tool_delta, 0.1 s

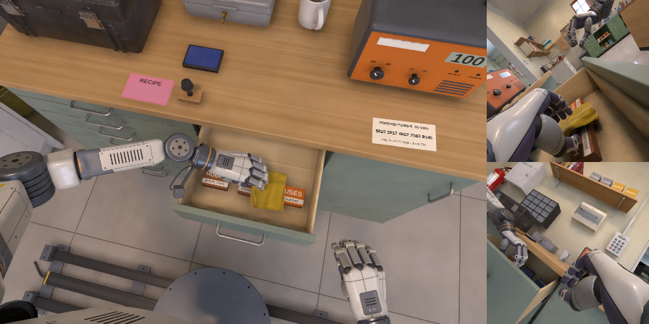R 177 718 51, -14 66 74, -13 -75 64, 8, tips 15 36 124, 21 58 125, 4 59 125, -13 60 122, -28 62 109. L -8 827 233, 46 88 -11, -86 47 20, 37, tips 15 -21 124, 21 -73 125, 4 -72 125, -13 -72 122, -27 -75 109. Base. Camera 890, -4 94 34, 100 4 0

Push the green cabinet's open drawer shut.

R517481507497500500501t500499500i500501500m500500500r500501500l500500500 L498493459488498496499t500500500i500500500m500500500r500499500l500500499
